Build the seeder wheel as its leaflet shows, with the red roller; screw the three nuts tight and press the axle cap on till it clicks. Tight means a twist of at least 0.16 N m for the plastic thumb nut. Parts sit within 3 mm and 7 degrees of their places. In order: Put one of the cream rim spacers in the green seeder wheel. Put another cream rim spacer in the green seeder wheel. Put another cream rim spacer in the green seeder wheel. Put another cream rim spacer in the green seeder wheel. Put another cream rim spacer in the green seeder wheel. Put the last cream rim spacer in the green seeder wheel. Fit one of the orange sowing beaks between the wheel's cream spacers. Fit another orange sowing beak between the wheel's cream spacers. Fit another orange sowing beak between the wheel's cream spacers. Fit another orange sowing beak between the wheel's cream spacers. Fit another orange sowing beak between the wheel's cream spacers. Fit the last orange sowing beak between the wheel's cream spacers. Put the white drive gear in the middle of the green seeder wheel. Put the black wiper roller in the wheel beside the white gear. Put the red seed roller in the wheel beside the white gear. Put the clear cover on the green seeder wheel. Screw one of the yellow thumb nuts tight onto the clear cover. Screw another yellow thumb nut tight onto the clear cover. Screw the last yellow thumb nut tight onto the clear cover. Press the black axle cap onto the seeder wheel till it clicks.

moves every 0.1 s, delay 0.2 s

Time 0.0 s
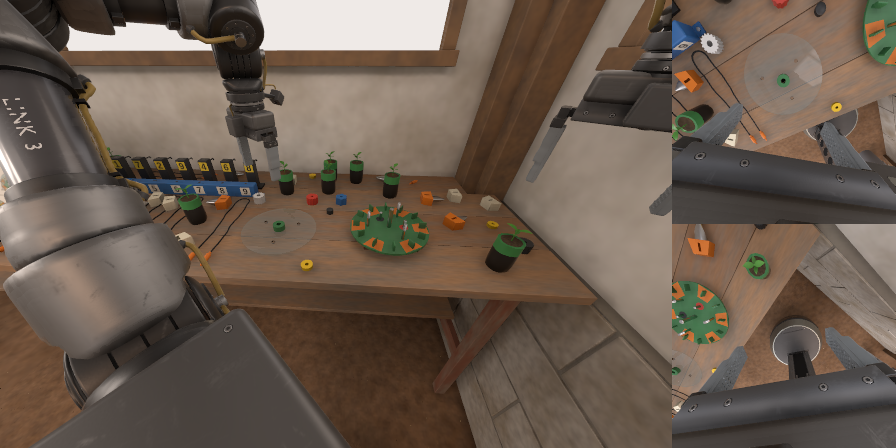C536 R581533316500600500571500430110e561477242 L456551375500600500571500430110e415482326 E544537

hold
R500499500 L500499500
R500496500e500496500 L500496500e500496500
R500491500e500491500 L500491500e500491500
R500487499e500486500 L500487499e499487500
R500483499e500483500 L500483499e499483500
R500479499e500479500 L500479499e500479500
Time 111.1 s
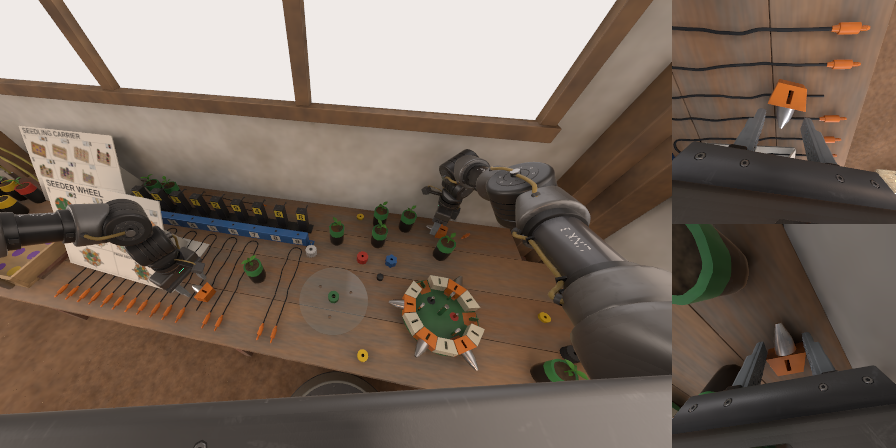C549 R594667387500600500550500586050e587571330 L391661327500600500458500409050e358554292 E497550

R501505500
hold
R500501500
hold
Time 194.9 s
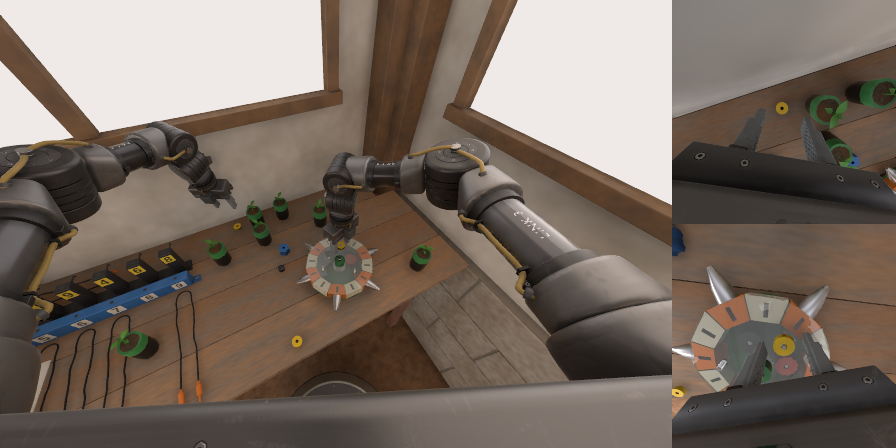C549 R503654359500600500569500572050e553561334 L402640392501597525600500494050e389554318 E497550

R511465499501496500500e514464505 L501531499
R523458498500494500500e525455503 L501538499
R538467497499494500500e538460502 L501536500
R547482496499494500500 L502527500500500500500
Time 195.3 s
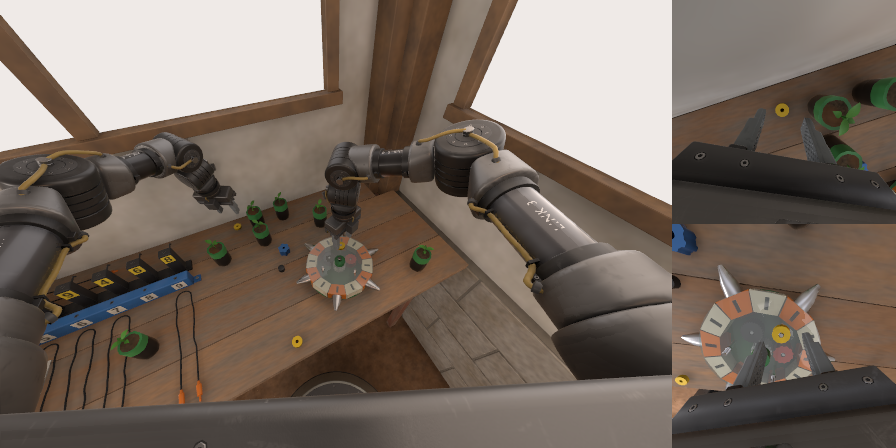C549 R506645358500600501566499575050e555554335 L403649392501597524600500494050e390558319 E497550

R543496496499496500500 L501519500
R530498497500497500500 L500512500
R514500499 L499506500
R504499499
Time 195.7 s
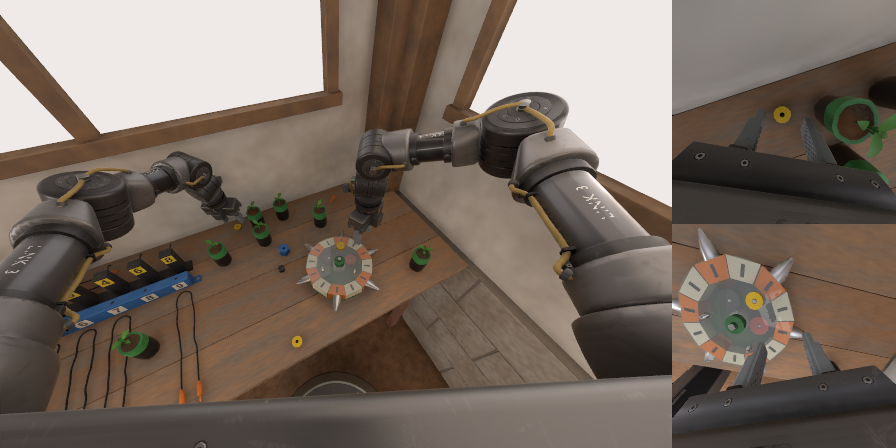C549 R521639357500600500561500579050e570543335 L403660392501597524600500494050e394566320 E497550

hold
hold
hold
hold
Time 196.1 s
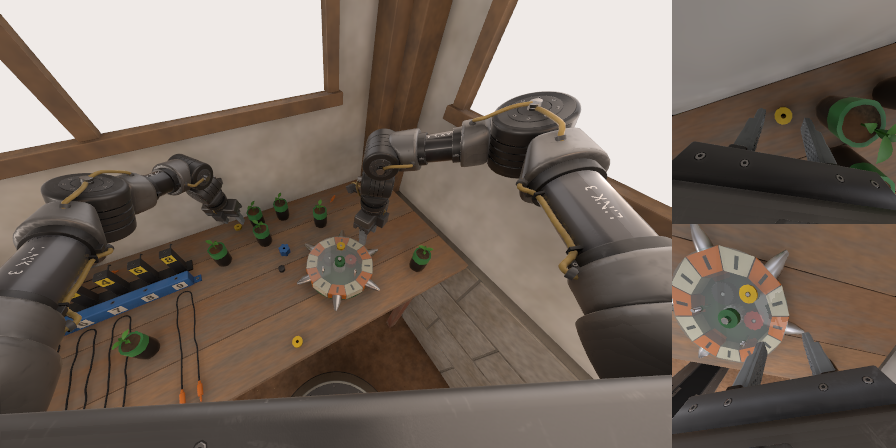C549 R524638357500600500560500580050e574543335 L403661392502597524600500494050e395567320 E497550

hold
hold
L500505501
L501511501
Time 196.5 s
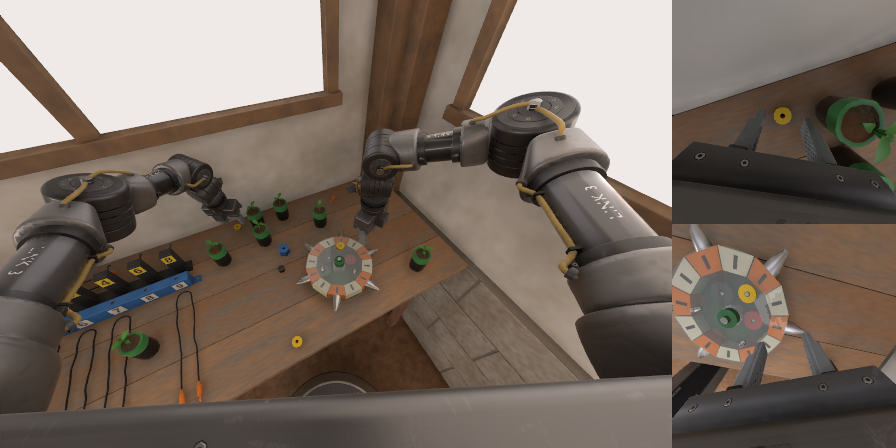C549 R524639357500600500560500580050e574543334 L403661392501597524600500494050e395567320 E497550

L501515500
L501515500
L500514500
L500512500
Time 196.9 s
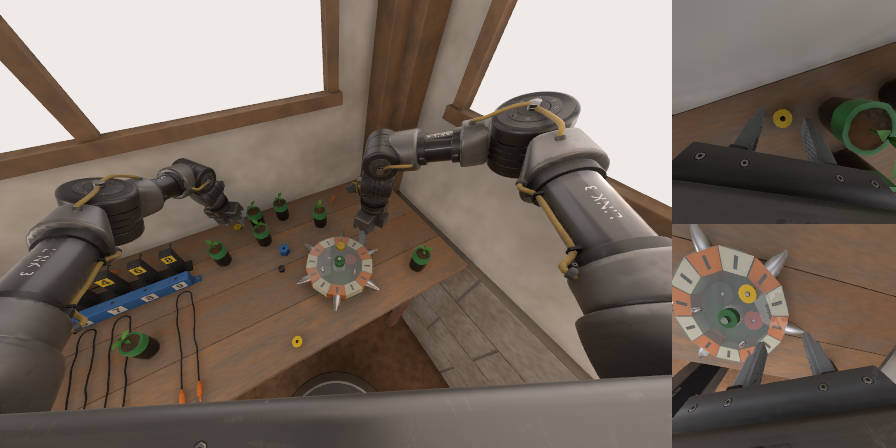C549 R524639357500600500560500580050e574543334 L403665392501597524600500494050e397570320 E497550

L500507500
hold
hold
hold
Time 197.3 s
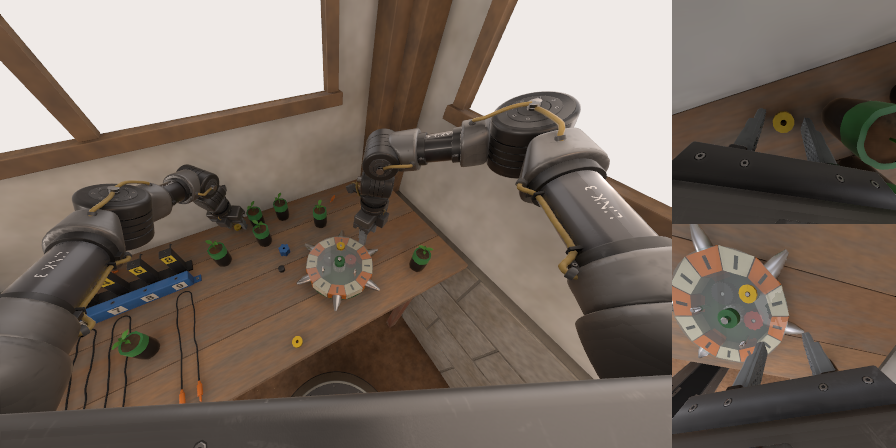C549 R524639357500600500560500580050e574543334 L403669392501597524600500494050e400574320 E497550

hold
L500499500500500500460
L500500500500500500460
L500500500500500500460
L500500500500500500466
hold
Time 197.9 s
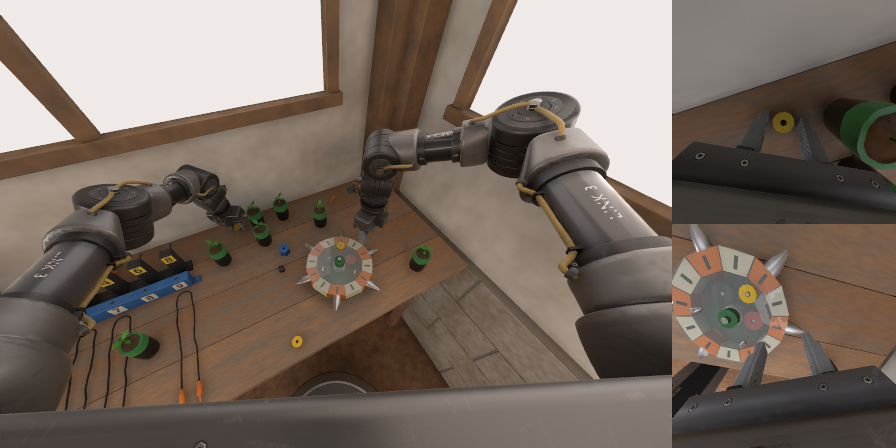C549 R524639357500600500560500580050e574543334 L403669392501597524600500494034e400574320 E497550

hold
R505500500 L500494500
R513500500 L500484500
R523500501 L500467500500501499500
R531500501 L501451499500504499500
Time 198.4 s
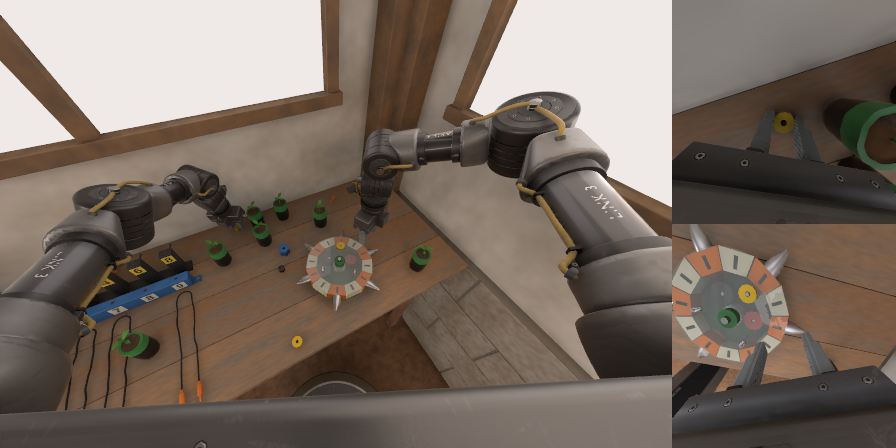C549 R524639357500600500560500580050e574543334 L403669392501597524600500494027e400573320 E497550

R532500500 L504440497500506500500
R526500500e522496495 L511437492500507500500e476456494
R517500500 L526447484500507500500
L542466473499507500500
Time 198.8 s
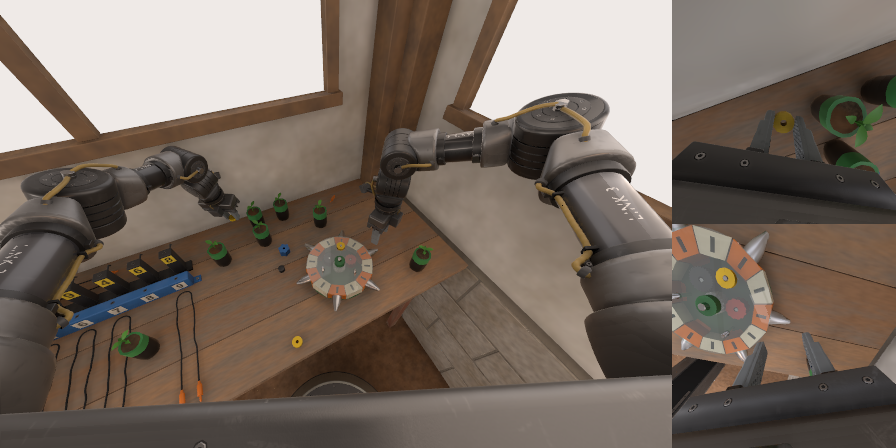C549 R535639357500600500560500580050e584543333 L403652392503597525599500489027e391562319 E497550

L555486465499507500500
L561496462499507499500
R500500500 L562500462499507499500e507499504
L562500462499507500500e514498508
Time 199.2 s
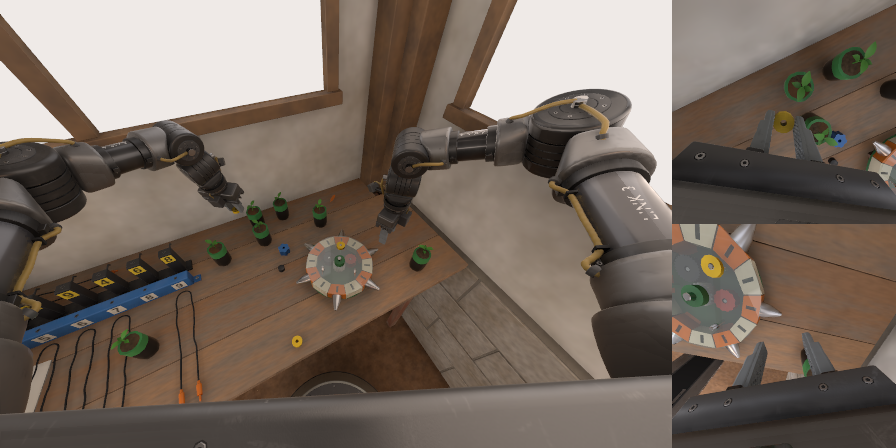C549 R539638357500600500560500580050e587541332 L418636383505597525598500480027e385551316 E497550

L563500461499507500500e520501511
L562501461499506500500e525504513
L561499462500506500500e532500515
L561501462500506500500
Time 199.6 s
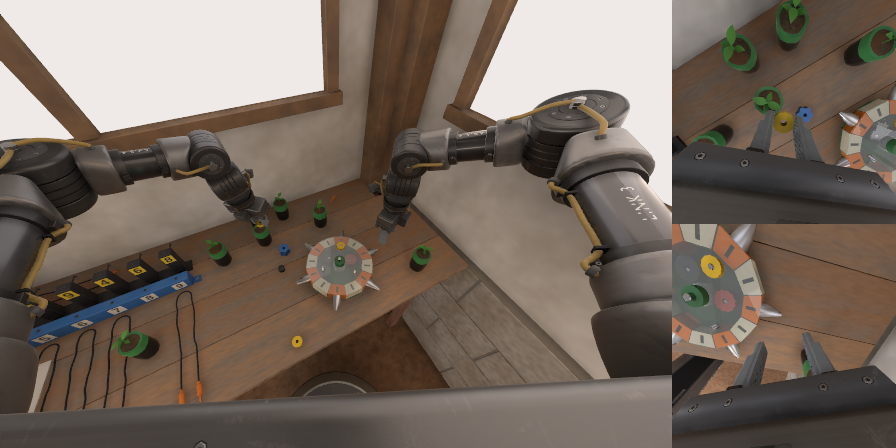C549 R539638357500600500560500580050e587542332 L442636368507597524596500471027e389552319 E497550

L561500462500507500500
Re500499500 L562500462499507499500e548493516
L559504463499507500500e552491515
L554511466500506500500e551501511
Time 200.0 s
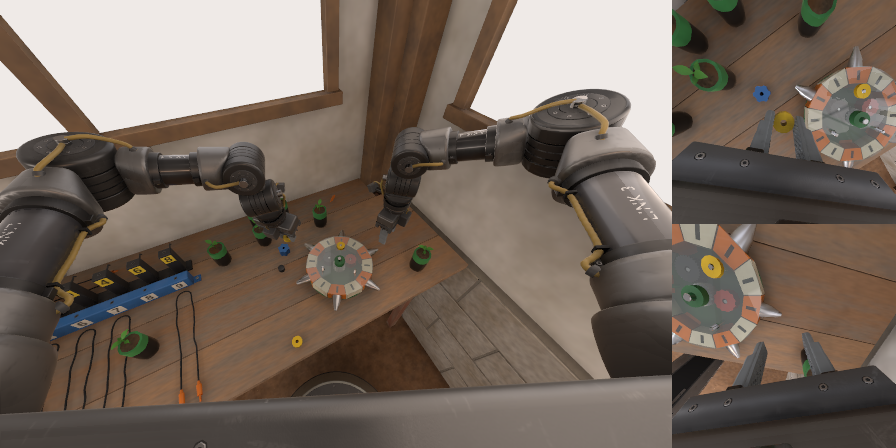C549 R539638357500600500560500580050e587541332 L465636353509597523593500463027e403552325 E497550

L541520473500506500500e540515506
L524525485500505499500
L508524495
L501519499
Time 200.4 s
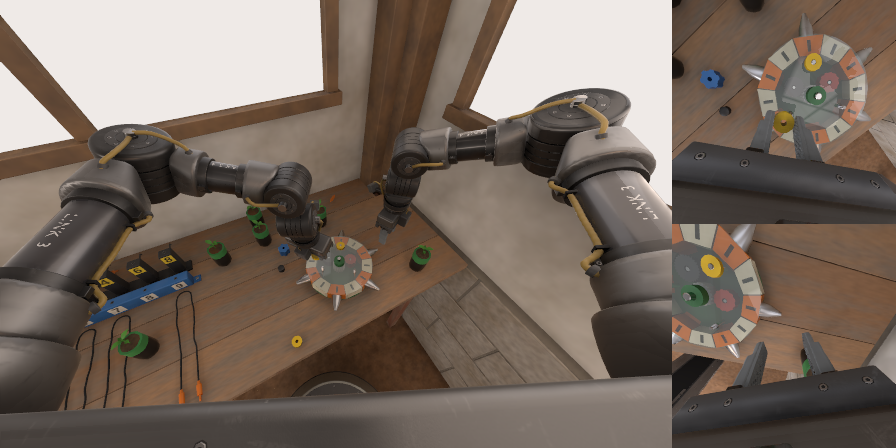C549 R539638357500600500560500580050e586541332 L486640340511597522589500455027e422553329 E497550

L499511500
L500504500
hold
hold
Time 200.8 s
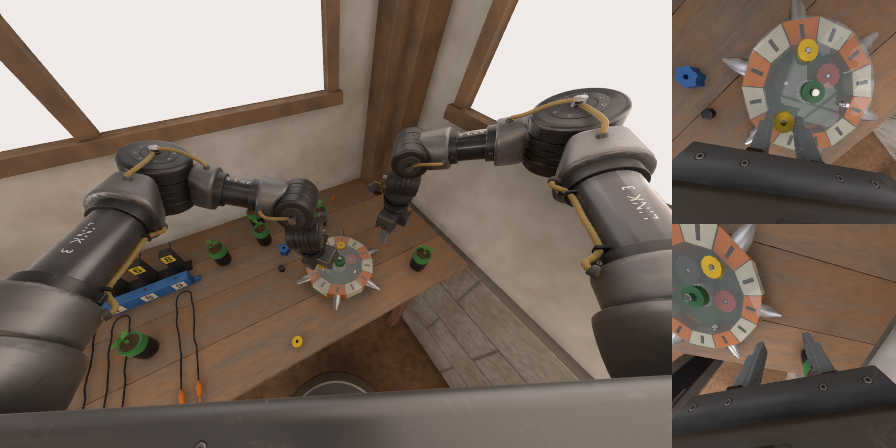C549 R539638357500600500560500580050e587541332 L489648338512597521588499453027e425559329 E497550

hold
hold
L500501500
L501504500
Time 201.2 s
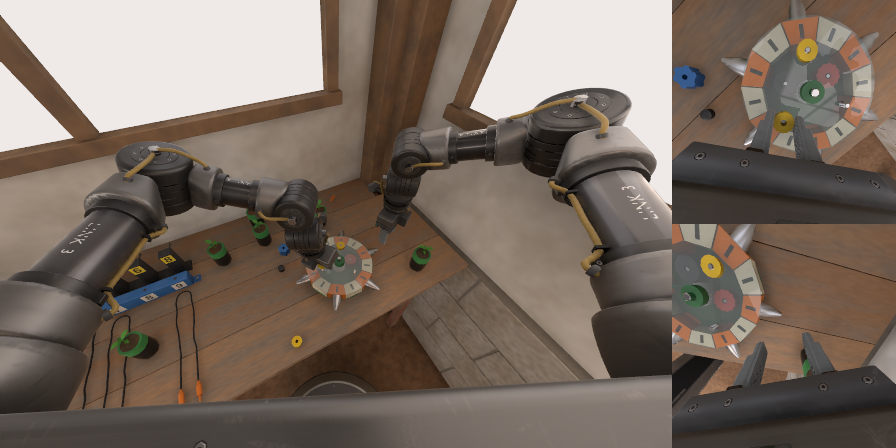C549 R539638357500600500560500580050e587541332 L489648338512597522588499453027e424559329 E497550

L502506500
L501506500
L500506501
L500506501
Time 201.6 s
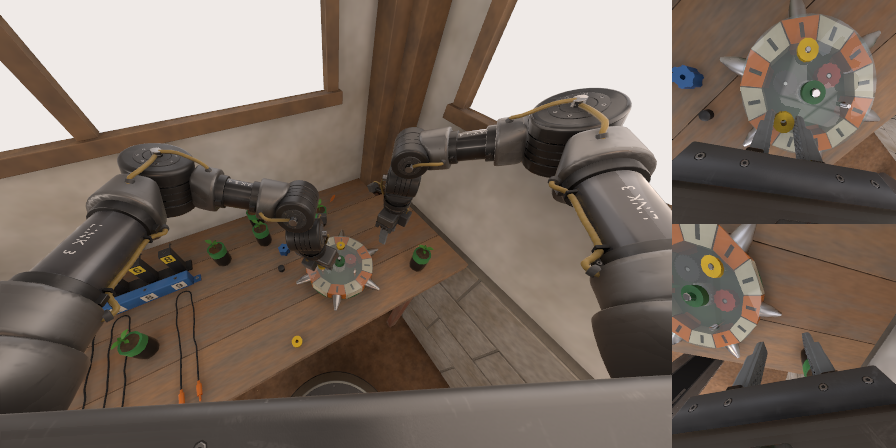C549 R539638357500600500560500580050e587541332 L489649339512597521588499453027e424560329 E497550

L500500500
hold
hold
hold
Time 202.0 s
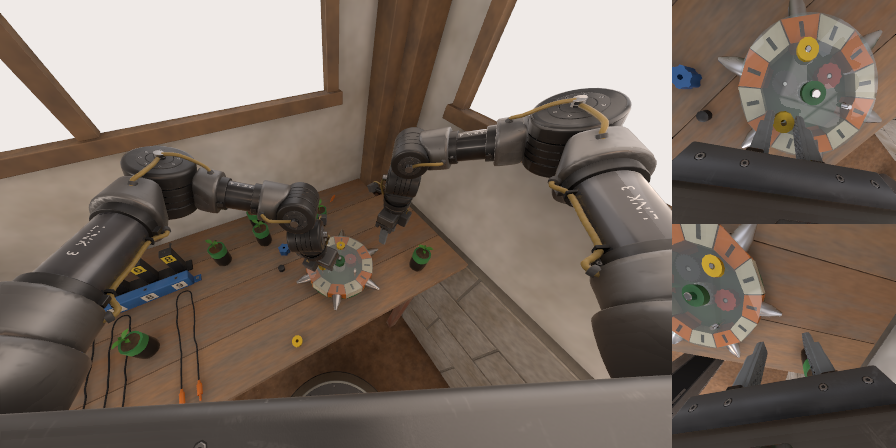C549 R539638358500600500560499580050e587541333 L489650339512597522588499453027e425561329 E497550

hold
hold
L499499501
L498498501
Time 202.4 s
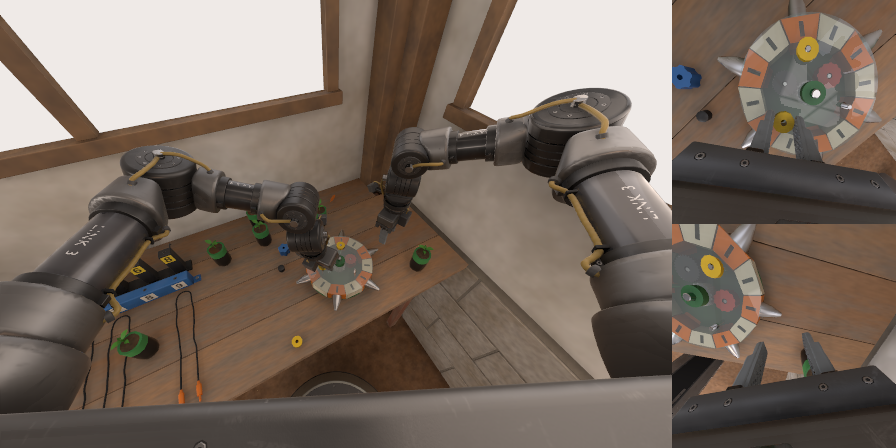C549 R539638357500600500560500580050e587541332 L489650339512597522588499453027e425561329 E497550

hold
L499501500
L500504500
L500506500
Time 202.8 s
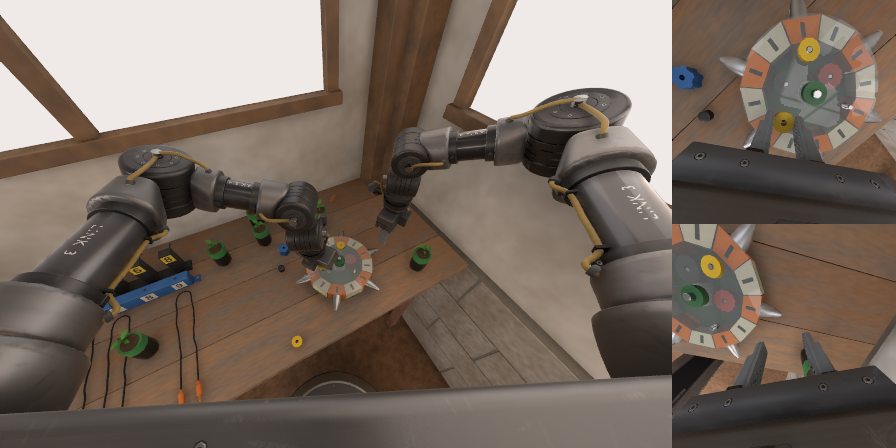C549 R539638357500600500560500580050e587541332 L489650339512597522588499453027e424560329 E497550

L500506500
L500506500
L500505500
hold
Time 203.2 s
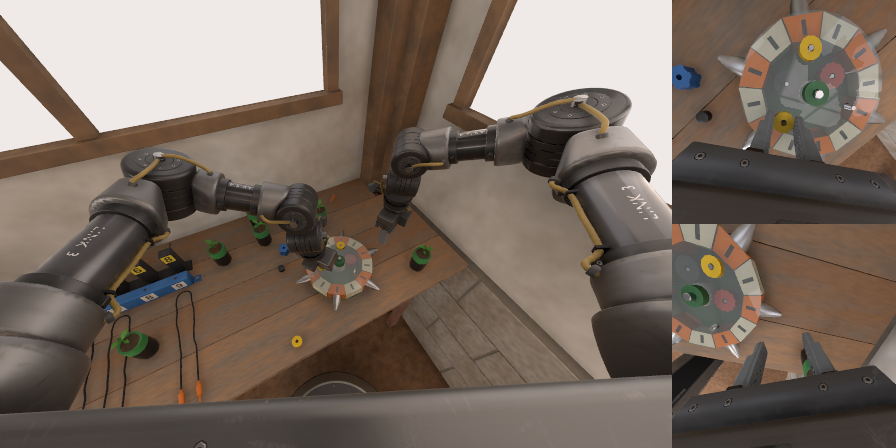C549 R539638357500600500560500580050e587541332 L489652339512597521588499453027e424562329 E497550

hold
L499500501500500500510
L499500501500500501509
hold
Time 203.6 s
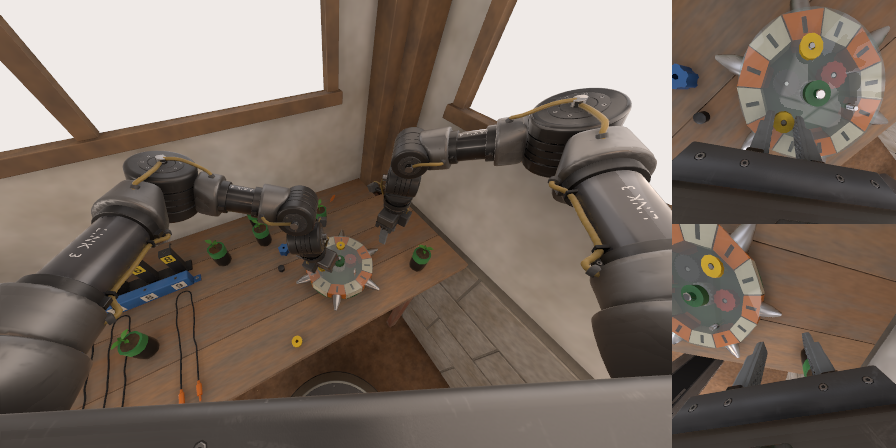C549 R539638357500600500560500580050e587541332 L489653339512597522588499453027e424563329 E497550

L501500499500500500500
hold
L500501500495492502500
L499502501489483505500
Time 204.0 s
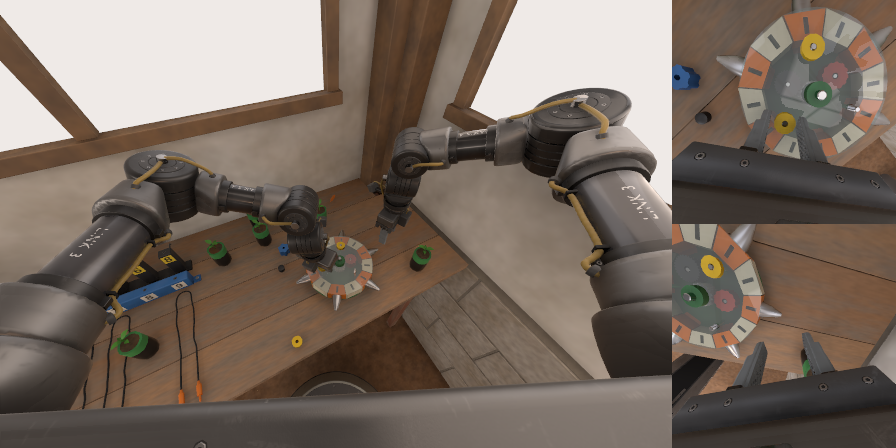C549 R539638357500600500560500580050e587541332 L489653339512597522588500453036e425563328 E497550

L500502500484484507500
L500501498483491507500
L499500497488497505500
hold
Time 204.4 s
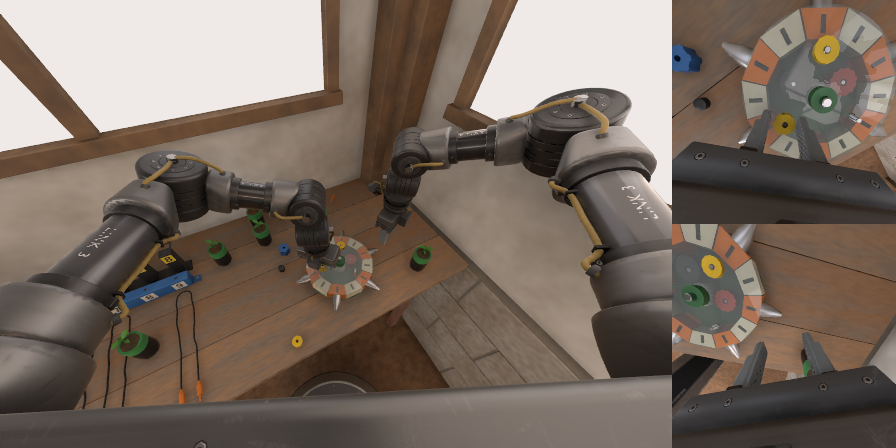C549 R539638357500600500560500580050e587541332 L489653339504599511595500468036e430563329 E497550

L499500499499500500500
hold
hold
L500500500500500500464
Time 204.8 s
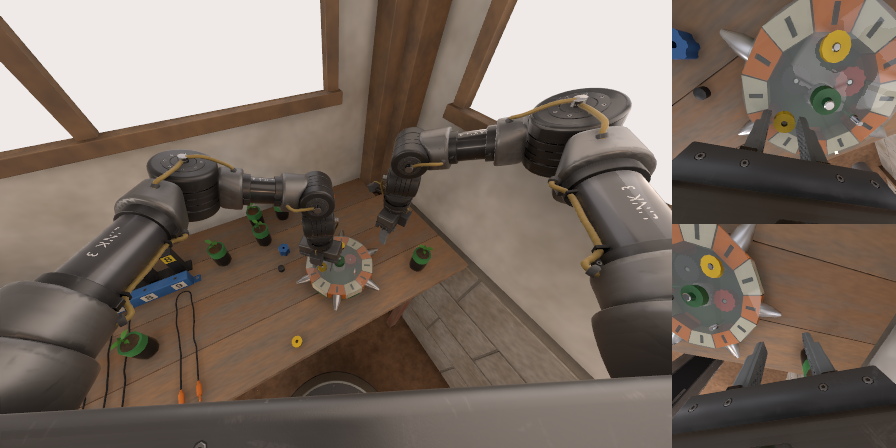C549 R539638357500600500560500580050e587541332 L488653338500600500596500470036e433563329 E497550

hold
hold
hold
L499500500
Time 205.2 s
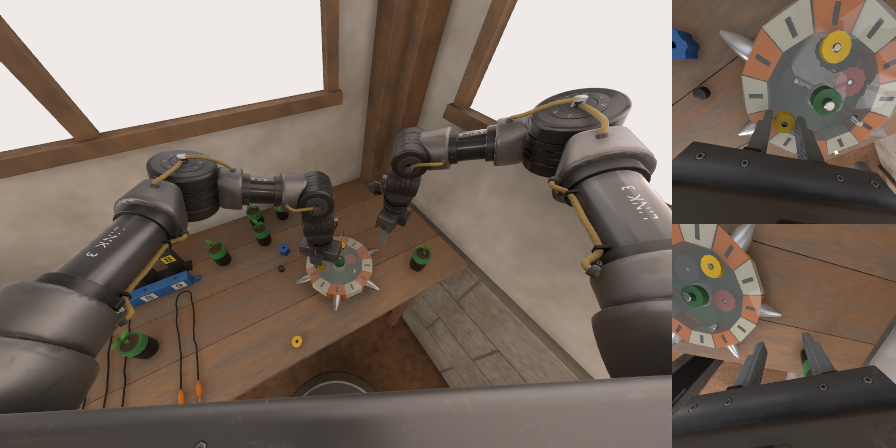C549 R539638357500600500560500580050e587541332 L489654338500600500596500470027e433563329 E497550

L499501500
hold
L499502500
hold
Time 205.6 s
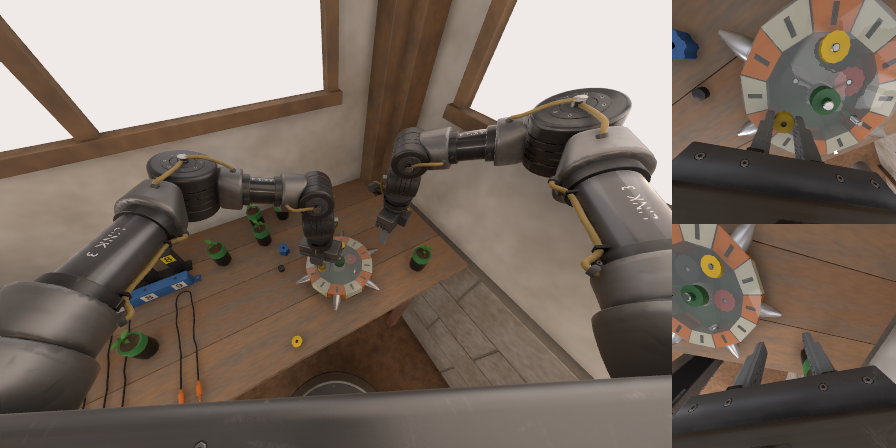C549 R539638357500600500560500580050e587541332 L489654338500600500595500470026e433563329 E497550

hold
L499502500500504500500
L500502499500513500500
L500501499500525500500
L500501499500539500500
L500502499500549500500
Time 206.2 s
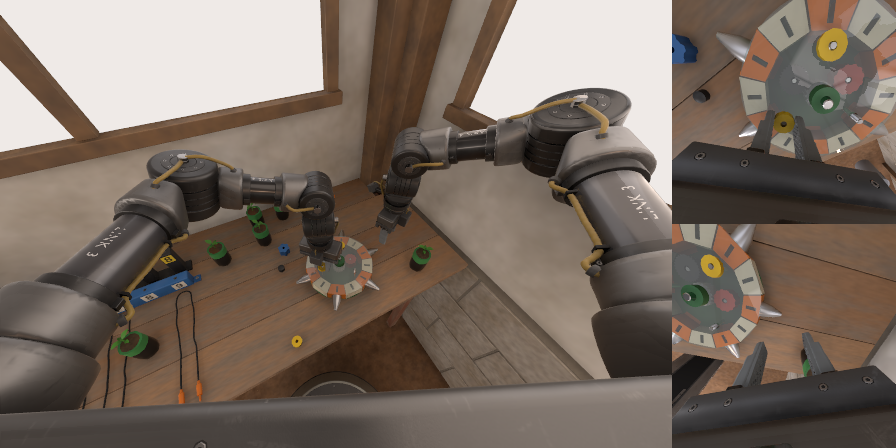C549 R539638357500600500560500580050e587541332 L489654339500600500593500464026e433563329 E497550

L499502499500553500500
L499501500500554500500
L499501500500554500500
L499501500500554500500
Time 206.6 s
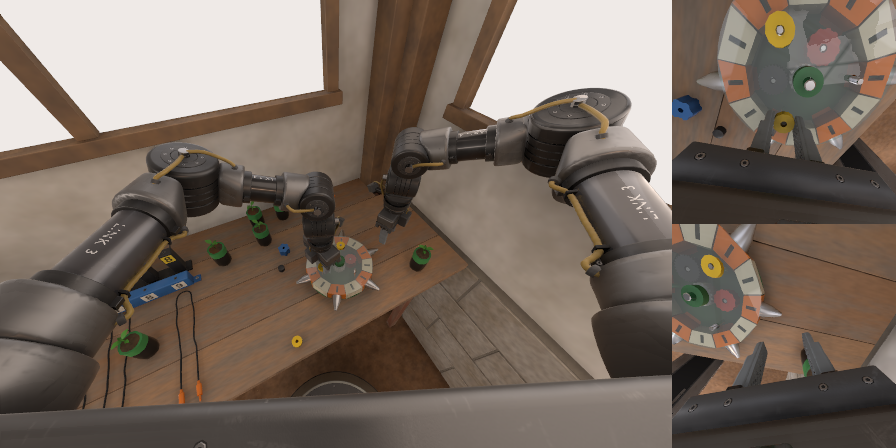C549 R539638357500600500560500580050e587541332 L489654339500600500557500418026e435559329 E497550

L499502500500554500500
L499502501500554500500
L499501501500555500500
L499501501500554500500
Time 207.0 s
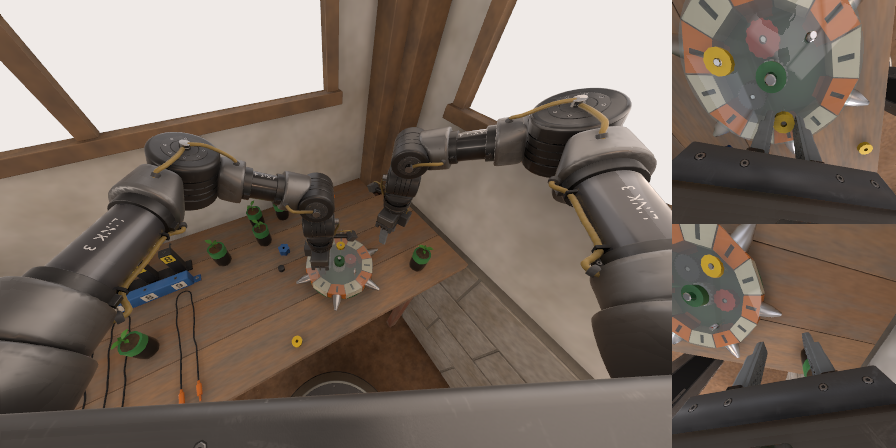C549 R539638357500600500560500580050e587541332 L489654338500600500488500401026e436555330 E497550

L499501501500554500500
L499501501500555500500
L499502502500555501500
L499502502500554501500
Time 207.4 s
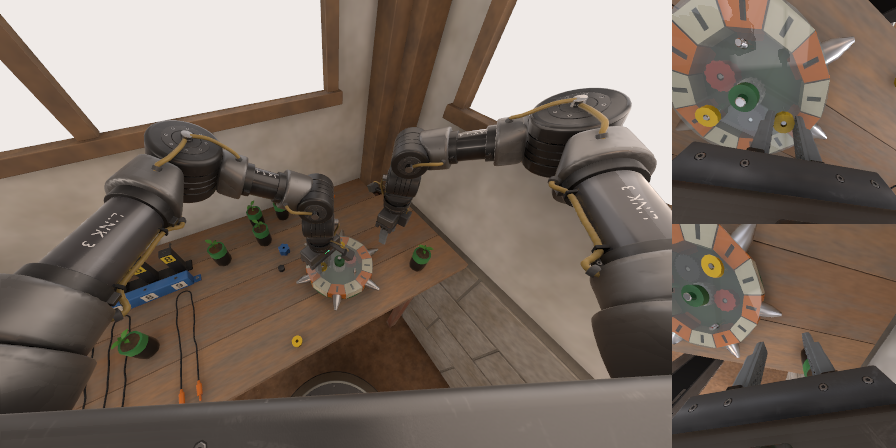C549 R539638357500600500560500580050e587541332 L489654338500600500424500435026e438551330 E497550

L500501502500554500500
L500501502500555500500
L500502502500554500500
L500502502501554500500
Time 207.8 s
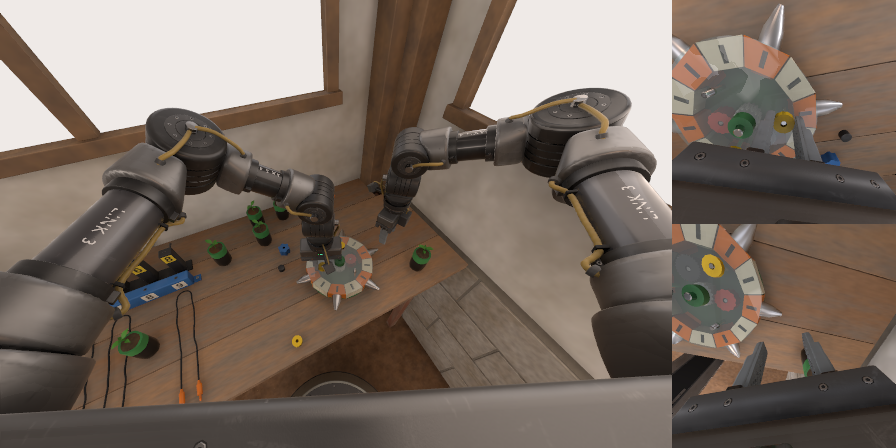C549 R539638357500600500560499580050e587541332 L489654338500600500400500503026e441547330 E497550

L501501502501554500500
L501501502500554500500
L501501502500555500500
L501501502500554500500
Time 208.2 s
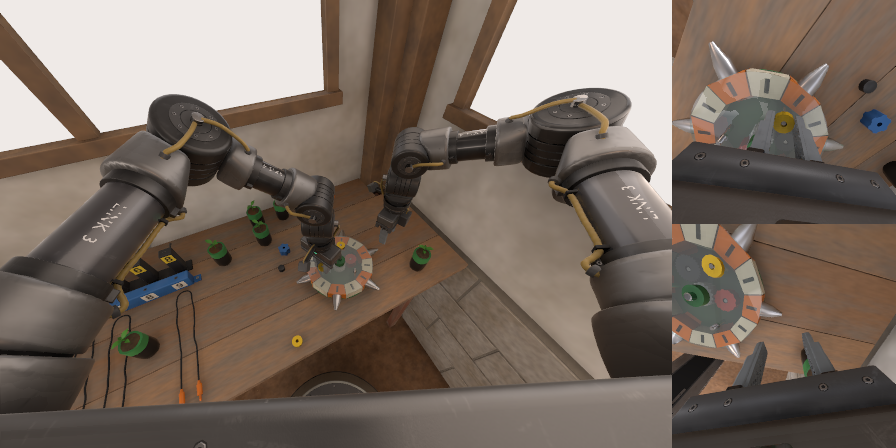C549 R539638357500600500560500580050e587541332 L488654338500600500428500569026e444542329 E497550

L501501501500554500500
L501502501500555499500
L502501501500554499500
L502501501500554500500
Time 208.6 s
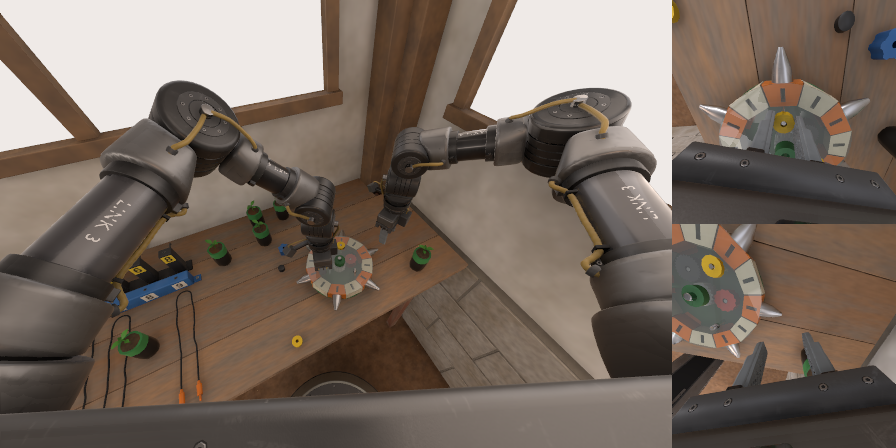C549 R539638357500600500560500580050e587541332 L488654338499600500493500600026e449537328 E497550

L502501500500554500500
L501502500500554499500
L501501500500552499500
L501501500500536500500
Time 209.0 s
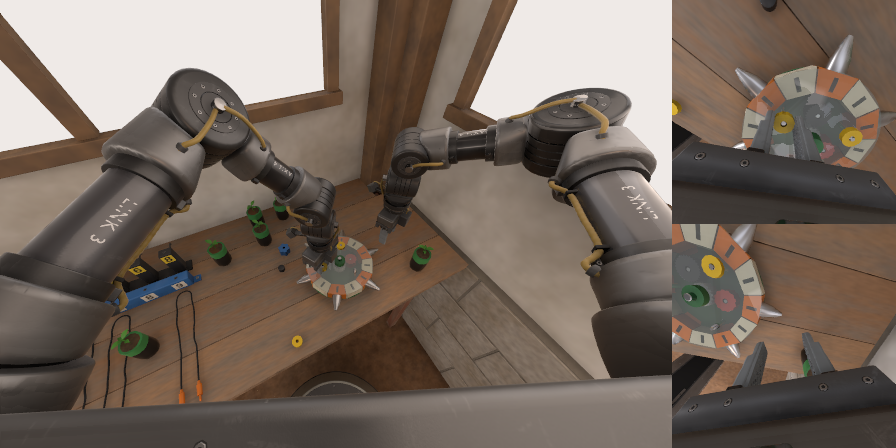C549 R539638357500600500560500580050e587541332 L489654339500600500562500579026e454533327 E497550

L501501500500517500500
hold
hold
hold
